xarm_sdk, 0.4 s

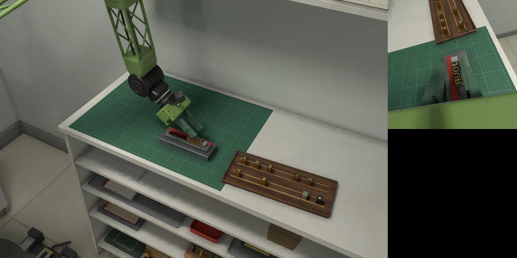R 928 -34 74, 58 -54 -61, -69 -73 0, 30. Base. Camera 664 -960 924, 20 73 -65, 97 -25 1
arm.set_servo_cartesian([928.3, -34.2, 73.7, -179.9, -52.3, -43.3])
arm.set_gripper_position(247)
base.move(0.0, 0.0, 0.0)

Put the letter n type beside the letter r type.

arm.set_servo_cartesian([1002.6, -95.0, 76.9, -180.1, -53.2, -42.3])
base.move(0.0, 0.3, 0.0)
